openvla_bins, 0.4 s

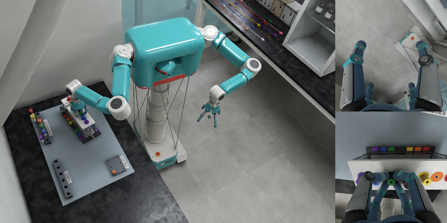R -500 10 1617, -9 61 79, 10 -78 62, 16, tips 0 -15 122, 15 0 122, 0 14 122, -15 0 122. L 249 31 1696, -9 61 79, -90 29 -33, 126, tips 0 73 123, 73 0 123, 0 -73 123, -73 0 123. Base. Camera 1483, 9 -61 -79

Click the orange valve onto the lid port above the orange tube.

129 125 124 128 128 128 57 128 126 130 132 128 129 128 132 129 125 128 129 128 128 128 128 128 128 255 128 128 128 128 128 128 128 128 128 128 128 128 128 128 128
